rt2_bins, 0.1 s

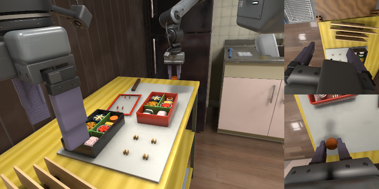R 308 -316 961, 0 -1 -100, 99 -12 0, 33. L 419 420 1150, 0 0 -100, 90 -43 0, 94. Base. Camera 244 593 1279, 24 -88 -41, -97 -23 -8

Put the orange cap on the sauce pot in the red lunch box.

0 130 145 126 128 128 128 174 128 128 128 128 128 128 0 128 128 128
